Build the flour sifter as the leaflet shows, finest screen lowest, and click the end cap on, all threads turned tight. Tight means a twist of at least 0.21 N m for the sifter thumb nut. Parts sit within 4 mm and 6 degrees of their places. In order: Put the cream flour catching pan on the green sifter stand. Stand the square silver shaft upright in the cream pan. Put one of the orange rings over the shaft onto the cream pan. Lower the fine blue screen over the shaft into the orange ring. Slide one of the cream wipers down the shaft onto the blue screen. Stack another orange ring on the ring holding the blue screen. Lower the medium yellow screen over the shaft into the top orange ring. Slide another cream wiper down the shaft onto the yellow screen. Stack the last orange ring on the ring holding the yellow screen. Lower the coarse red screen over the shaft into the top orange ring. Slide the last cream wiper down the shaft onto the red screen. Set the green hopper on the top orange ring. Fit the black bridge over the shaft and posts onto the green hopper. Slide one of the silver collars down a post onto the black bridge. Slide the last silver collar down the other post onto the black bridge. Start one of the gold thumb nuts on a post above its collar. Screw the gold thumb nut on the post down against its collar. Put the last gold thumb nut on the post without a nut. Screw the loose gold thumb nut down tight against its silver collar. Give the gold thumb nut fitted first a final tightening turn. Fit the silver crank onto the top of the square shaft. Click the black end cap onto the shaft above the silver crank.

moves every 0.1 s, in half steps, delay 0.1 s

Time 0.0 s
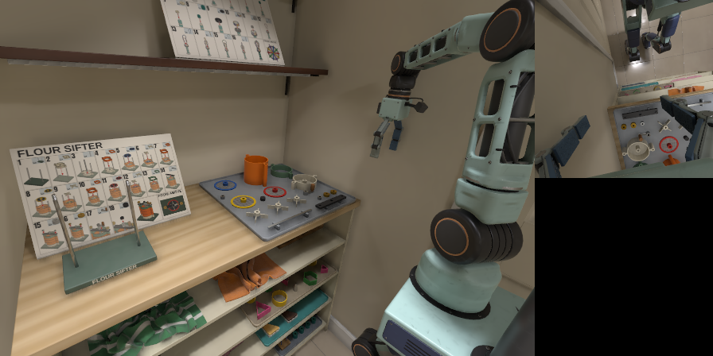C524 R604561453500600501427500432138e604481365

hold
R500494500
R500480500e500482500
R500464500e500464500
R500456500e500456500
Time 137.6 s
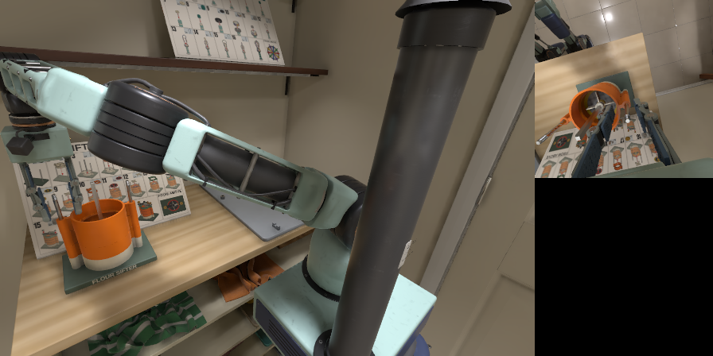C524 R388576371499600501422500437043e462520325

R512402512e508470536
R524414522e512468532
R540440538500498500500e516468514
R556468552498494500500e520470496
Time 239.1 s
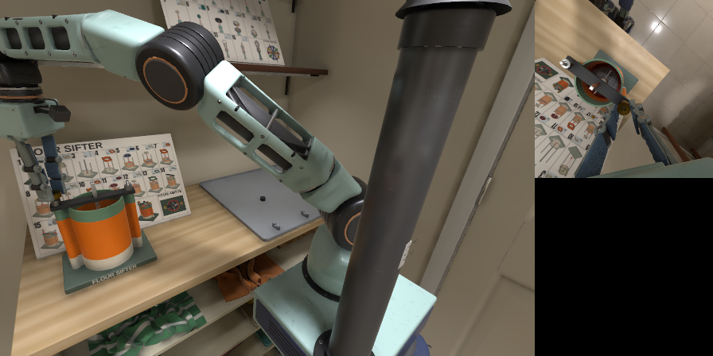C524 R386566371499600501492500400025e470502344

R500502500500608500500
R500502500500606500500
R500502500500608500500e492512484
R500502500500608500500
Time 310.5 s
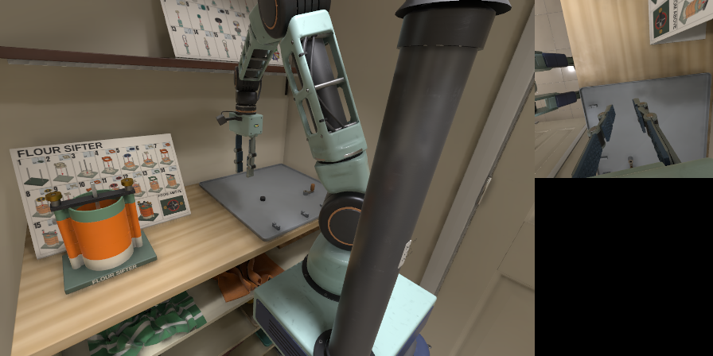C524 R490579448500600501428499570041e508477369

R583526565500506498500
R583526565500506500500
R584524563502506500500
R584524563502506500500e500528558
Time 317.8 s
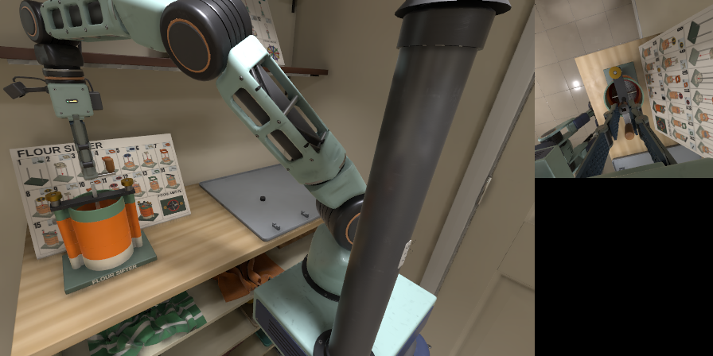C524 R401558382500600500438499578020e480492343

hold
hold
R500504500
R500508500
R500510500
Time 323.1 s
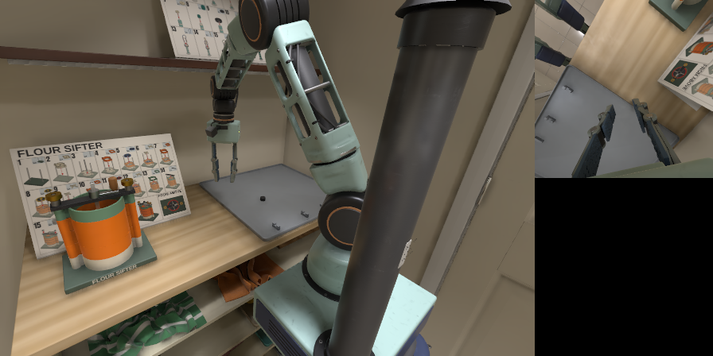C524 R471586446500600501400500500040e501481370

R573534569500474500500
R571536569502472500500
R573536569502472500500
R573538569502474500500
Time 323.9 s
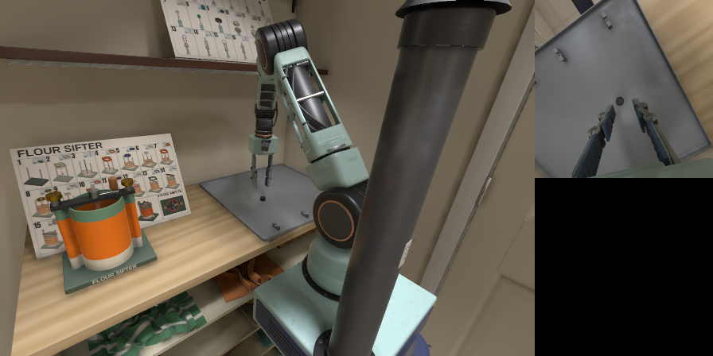C524 R502603474500600500407500463040e506491395

R504526506
R502508500
hold
hold
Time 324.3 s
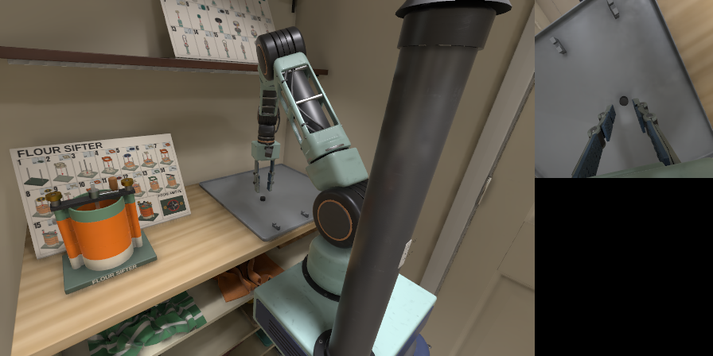C524 R503608475500600501408501461040e506493399

R500514500
R500528500
R500534500e488516512
R500532500
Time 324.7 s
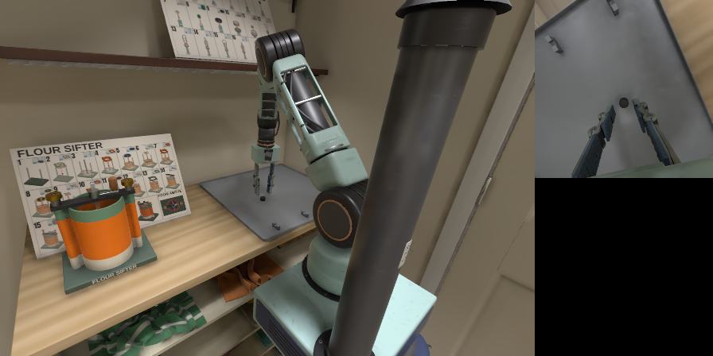C524 R503612475500600501408501461040e506494400

R500528500
R502524500
R500516500
hold
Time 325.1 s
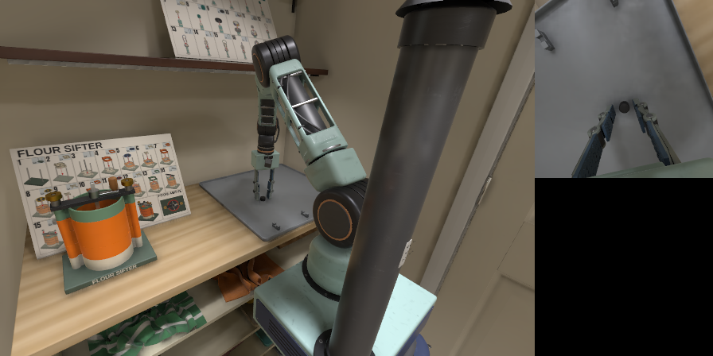C524 R503618475500600501408501461040e504498403

hold
R500498500500500500460
hold
hold
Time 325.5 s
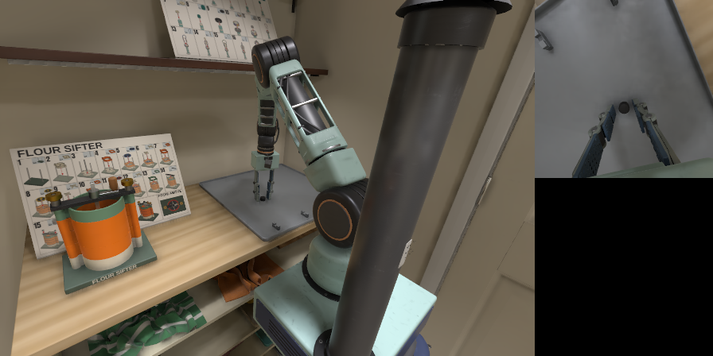C524 R503618475500600501408501461029e504498403

hold
hold
hold
hold
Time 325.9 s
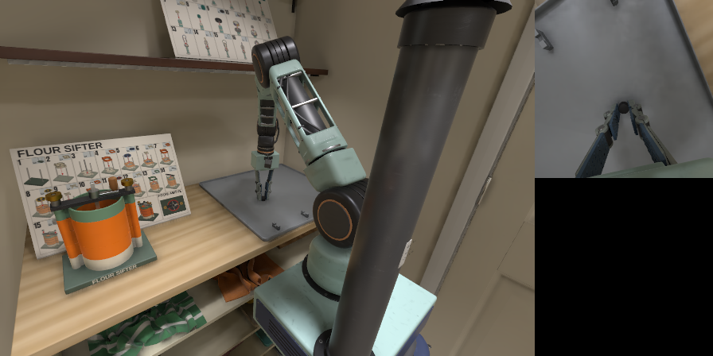C524 R503618475500600501408501461020e504498403

hold
R498474498
R494446496500498500500
R482428482500494500500
R466424468500488500500
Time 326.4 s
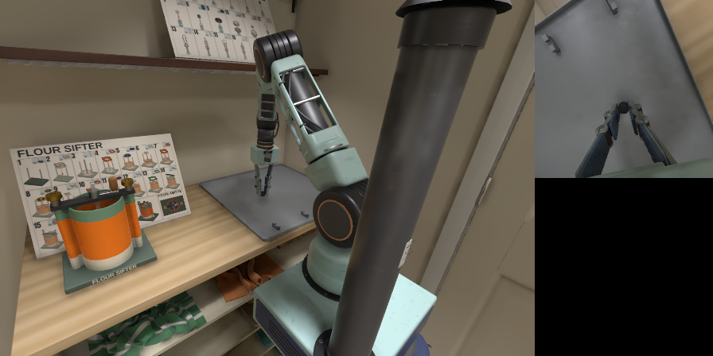C524 R501608474500600502409501459020e506493398

R450430452498484498500
R440438444498480498500
R434448439498478500500
R432454437498478500500
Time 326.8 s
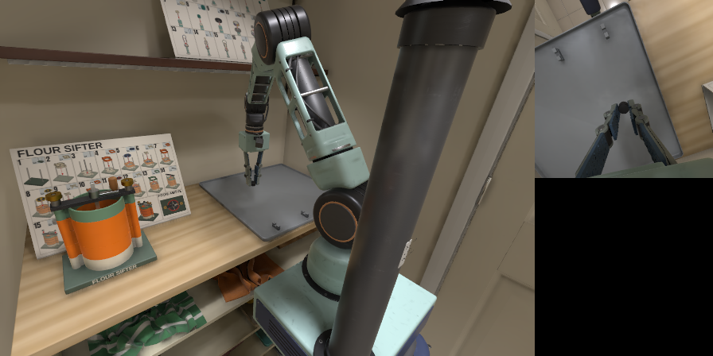C524 R490596464500600502414501448020e506486388

R430456437498478500500
R433458435498478500500
R431458435500476500500e500482452
R433458435500476500500
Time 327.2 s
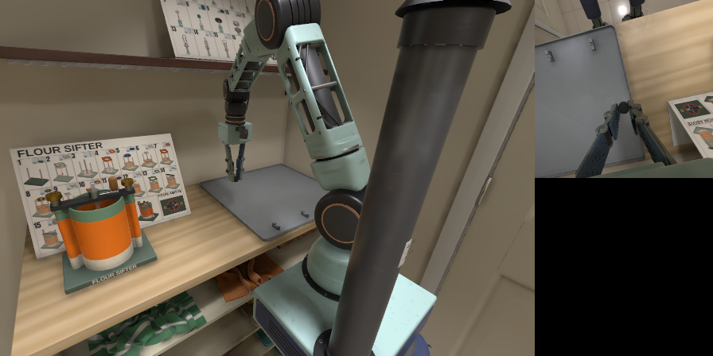C524 R473585448500600502426501433020e507479374

R431458435498478500500
R431456435498478500500
R430458437498476500500
R431458435500476500500
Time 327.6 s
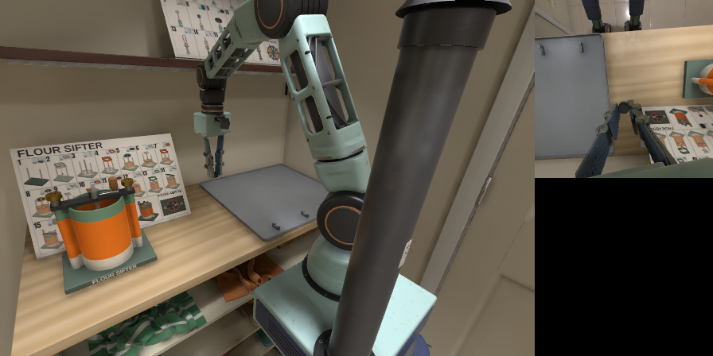C524 R458575434500600501439501421020e507477367

R431458435500478500500
R432458437498478500500
R432458437498476502500
R431458435498476502500
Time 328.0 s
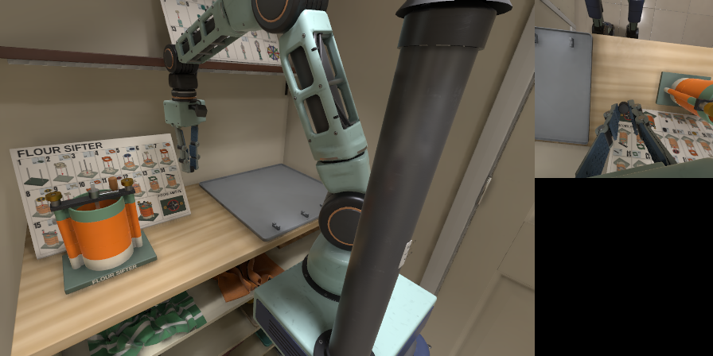C524 R444567422500600501452501412020e507476363

R431462433500478500500
R429466435500478500500
R427472433500476500500
R427478431498476500500
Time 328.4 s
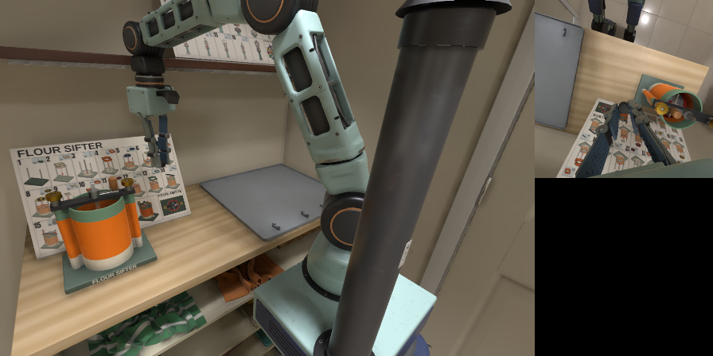C524 R426558406500600501470501405020e501478360

R427486429498476502500e458520484
R425494429500476502500
R427502431500478500500
R431506435500480500500
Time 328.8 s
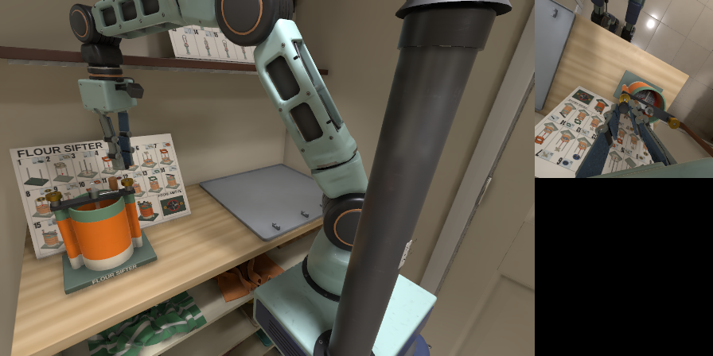C524 R410556390500600501488501401020e491484357

R444508450500482502500
R460506462500486502500
R480504480
R494502494
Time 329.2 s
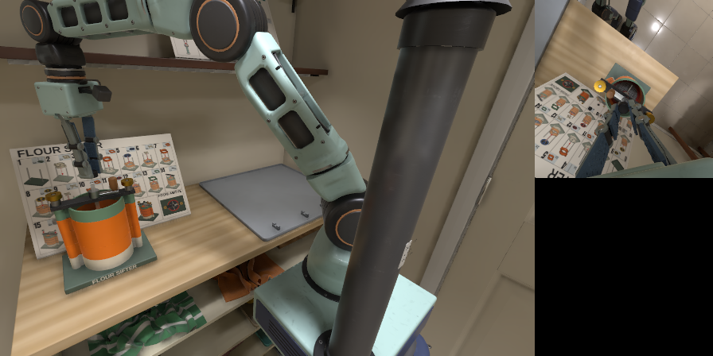C524 R401558382500600501498501400020e485488355

hold
hold
hold
R500504502
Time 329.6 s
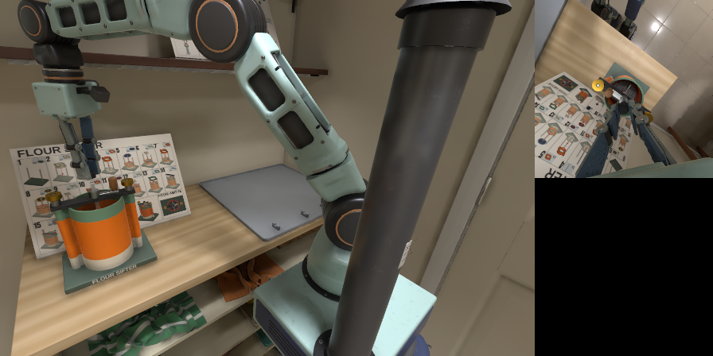C524 R401558382499600501497501400020e485488355

R500508502
R500512502
R500512500
R500510500
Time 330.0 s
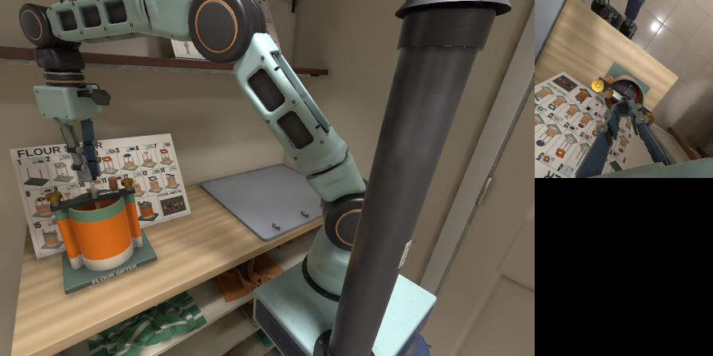C524 R401559382500600501497501400020e485488355

R500510500
R500510500
R500510500
R500510500
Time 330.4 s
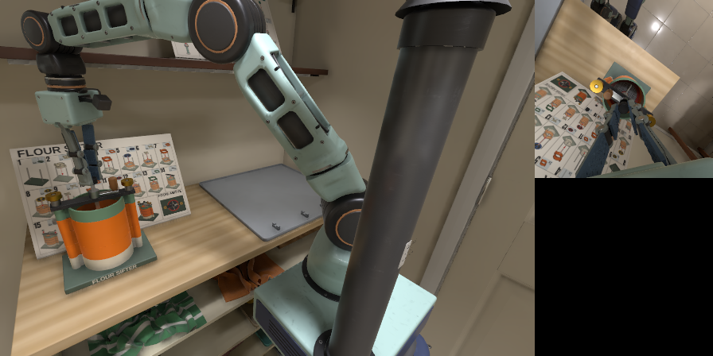C524 R401562382500600501497501400020e485488355

R500510500
R500510500
R500510500
R500516500
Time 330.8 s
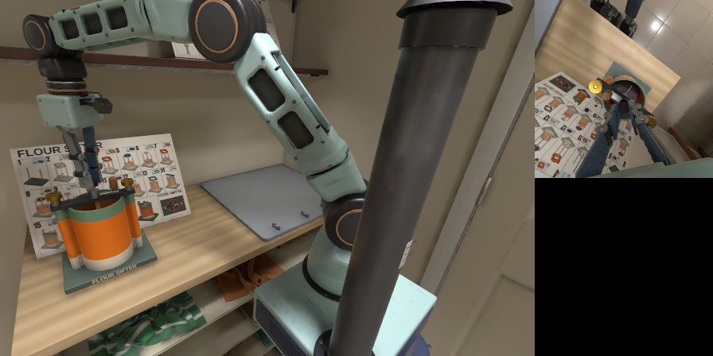C524 R401563382499600501497501400020e485488355

R500520500
R498502500500500500500
hold
R500502500
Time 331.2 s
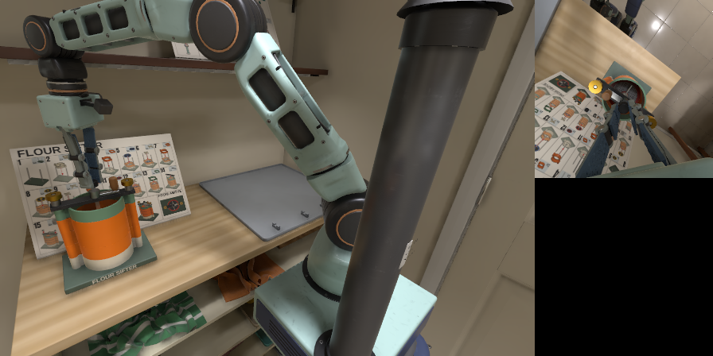C524 R400563382499600501497501400020e485488355

hold
hold
hold
R500502500500500500533
hold
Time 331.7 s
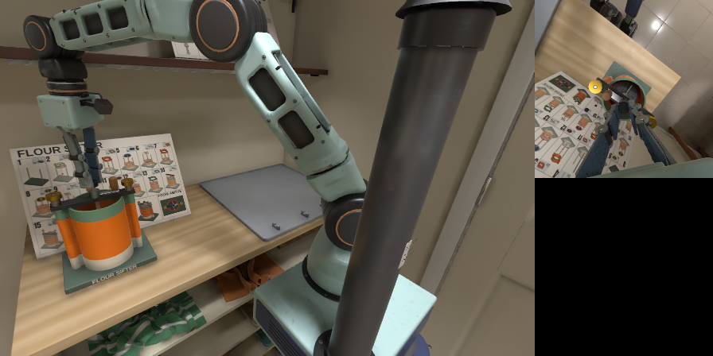C524 R401563382499600501497501400020e485488355

R500502500498500498500
hold
R500500500500500500500
R500498500
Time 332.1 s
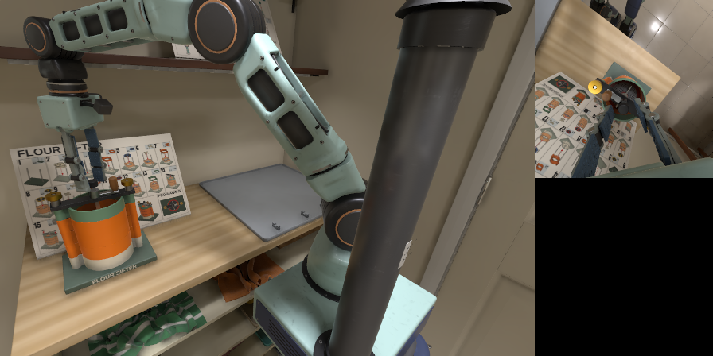C524 R401564382500600500497500400052e485488355

hold
R500484500
R500462500
R504442496
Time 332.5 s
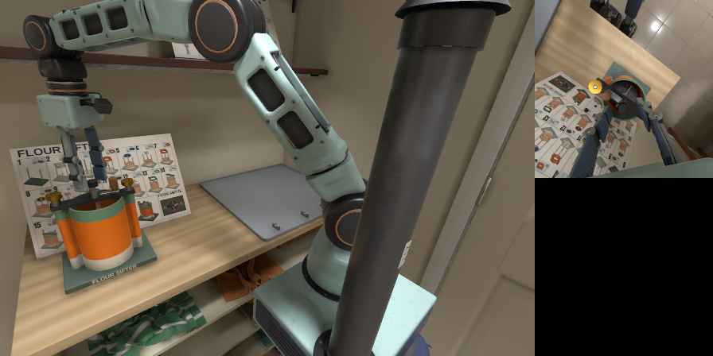C524 R401562382499600501497501400053e485488355

R508436490
R520442474
R534458458
R544470444
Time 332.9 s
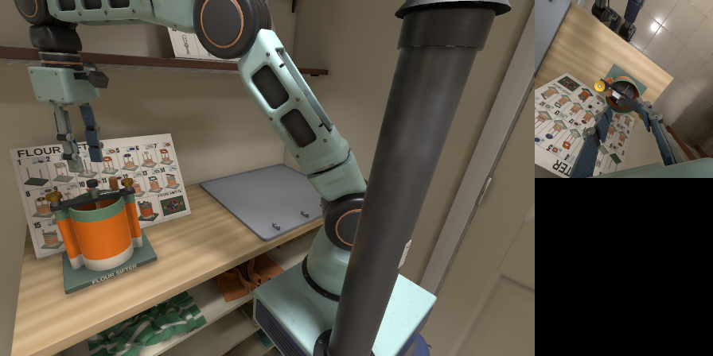C524 R403550379499600501497501400053e488486354

R548478438
R542484448
R530488462
R518494478
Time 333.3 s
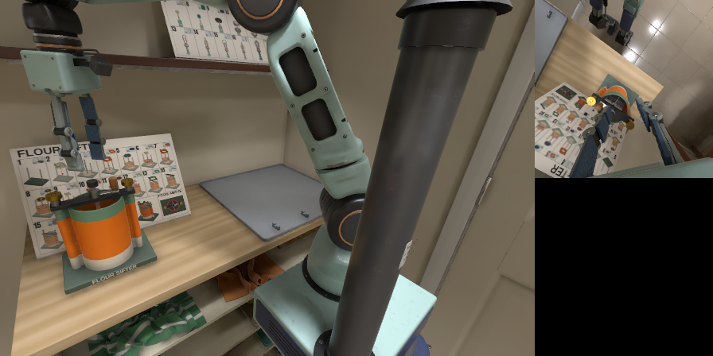C524 R413544366499600501497501400053e501477349

R506498492
hold
hold
hold
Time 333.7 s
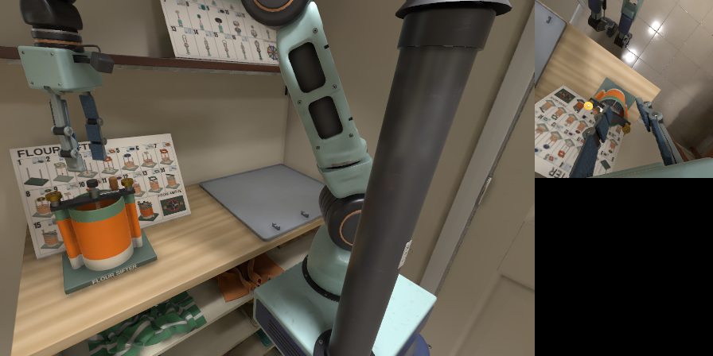C524 R414543364499600501497500400053e502477348

hold
hold
hold
hold
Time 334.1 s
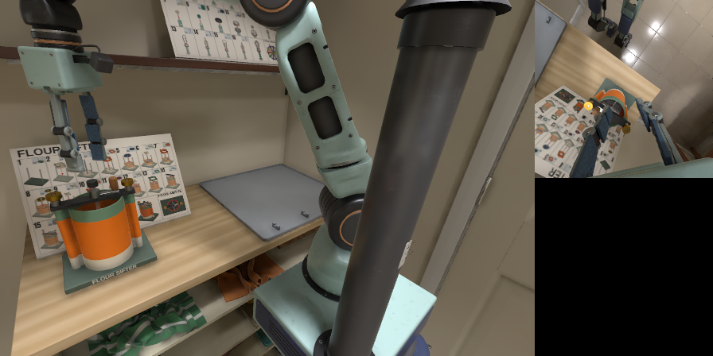C524 R415543364499600500497500400053e502477349

hold
hold
hold
hold
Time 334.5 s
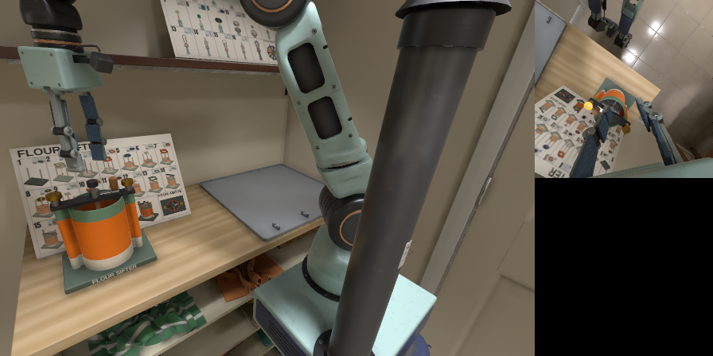C524 R414543364499600500497500400053e502477349

done
